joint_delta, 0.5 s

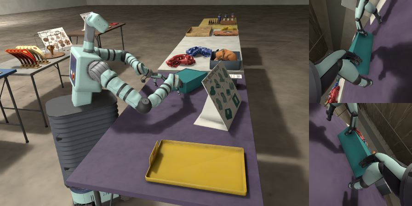R joints 42 51 -20 98 84 -54 -13, 621 -211 41, 37 16 -91, 57 74 36, 57, tips 13 5 105, 18 74 105, 3 75 105. L joints 87 29 -78 104 48 -98 100, 559 -45 45, 38 14 -91, -85 43 -29, 57, tips 13 -4 105, 18 -74 105, 4 -74 105. Torso joints 154. Base. Camera -165 -1576 698, 36 83 -43, 90 -42 -6

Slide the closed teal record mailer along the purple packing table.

R594406490318483558403499t500500500i501500500m500499500 L520481484347425617446501i500499501m499499500 B500500500
